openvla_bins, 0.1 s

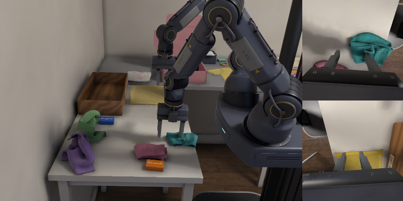R 55 -81 1268, -4 91 42, -100 -3 -2, 36. L 72 129 1067, -7 90 42, 100 7 2, 70. Base. Camera 1371, 3 -91 -42

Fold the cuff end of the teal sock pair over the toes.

128 128 128 128 128 128 84 130 128 128 128 125 134 98 128 128 128
